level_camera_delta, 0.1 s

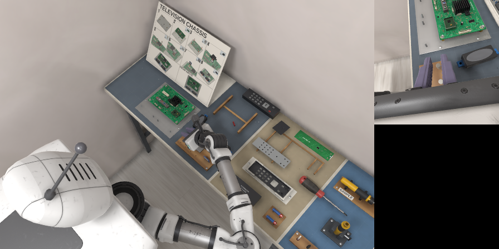R -127 1218 645, -54 63 56, 72 0 70, 18. Base. Camera 1282, -9 87 49, 99 10 0

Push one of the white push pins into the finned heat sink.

R499503501500500500500
